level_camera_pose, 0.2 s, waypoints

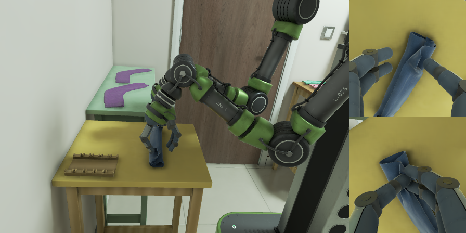R -19 420 866, 0 100 0, 96 0 -29, 0, tips 0 -5 146, 12 5 148, -12 4 147. L -10 410 672, 8 100 3, -93 8 -37, 41, tips 0 30 145, 12 -28 147, -12 -29 147. Base. Camera 465, 3 41 91, 100 -8 0
R495605467500600500596500471000t500500500i500500500m500500500 L498602418508600503407508463041t500500500i500500500m500500500 B500500500

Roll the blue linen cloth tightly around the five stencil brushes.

Rt500534476i500471482m500474484 L495600419518598506407519469040t500499500i500499500
